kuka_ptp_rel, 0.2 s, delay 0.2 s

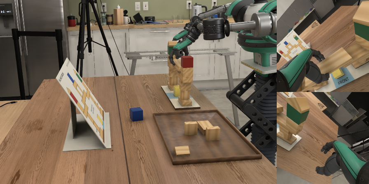R joints 68 124 -81 119 102 -34 -8, 330 -520 204, -1 0 -100, 100 0 -1, 56, tips 15 11 125, 24 82 126, 6 82 126, -10 40 66, -22 39 60. L joints 92 -2 -94 97 49 -93 100, 409 -164 200, 0 -1 -100, -100 1 0, 46, tips 15 -16 124, 24 -77 125, 6 -77 125, -10 -43 56, -22 -42 51. Torso joints 258. Base. Camera 816 1699 580, -9 -96 -28, -99 10 -2

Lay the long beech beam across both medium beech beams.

R: PTP_REL {A1 0.04, A2 0.06, A3 0.04, A4 0.04, A5 0.04, A6 -0.05, A7 -0.02}
R: GRIP(55.6)
L: PTP_REL {A1 -1.85, A2 0.03, A3 1.15, A4 -0.03, A5 -1.78, A6 -1.10, A7 -0.92}
L: GRIP(45.2)
L: SET_thumb({thumb_x -0.9, thumb_y 12.1, thumb_z 1.1})
L: SET_index({index_x 0.9, index_y -6.2, index_z 0.1})
L: SET_middle({middle_x 0.0, middle_y -6.1, middle_z 1.0})
